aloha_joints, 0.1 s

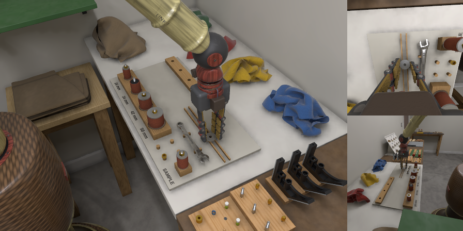R joints 15 26 33 81 0 39 75, 627 -155 42, 1 0 -100, -100 1 -1, 30. Torso joints 246. Base. Camera 310 -681 705, 27 67 -69, 90 -43 -7
[0.257, 0.445, 0.571, 1.421, 0.006, 0.688, 1.317, 0.23, 0.246, 0.000, 0.000, 0.000]

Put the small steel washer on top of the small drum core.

[0.243, 0.406, 0.565, 1.446, 0.006, 0.709, 1.305, 0.19, 0.246, 0.000, 0.000, 0.000]
